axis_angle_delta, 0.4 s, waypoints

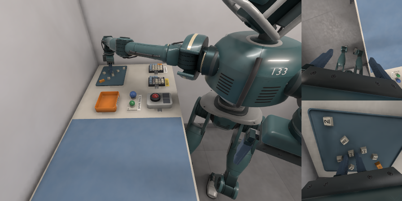R -43 -808 26, 11 -8 -99, 68 73 2, 22. L 411 68 276, 0 0 -100, 0 -100 0, 110. Base. Camera 633 -68 586, -63 -39 -67, -50 87 -3

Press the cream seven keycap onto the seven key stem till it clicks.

right position: 0.0 0.0 -0.1; gripper: 1.2
left position: 0.0 0.0 0.0
base: 0.0 0.0 0.0
